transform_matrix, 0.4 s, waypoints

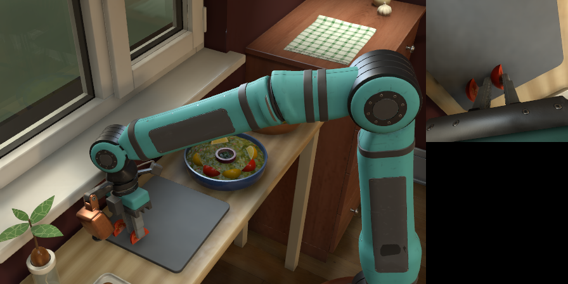R 553 346 28, -18 0 -98, -98 -1 18, 22. Camera -127 819 885, 54 -59 -60, -73 -68 0
matrix: 0.013 -0.984 -0.176 0.553 -1.000 -0.013 -0.002 0.346 0.000 0.176 -0.984 0.028; gripper: 0.022

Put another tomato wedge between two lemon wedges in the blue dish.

matrix: 0.013 -0.984 -0.178 0.553 -1.000 -0.012 -0.003 0.345 0.001 0.178 -0.984 0.044; gripper: 0.019
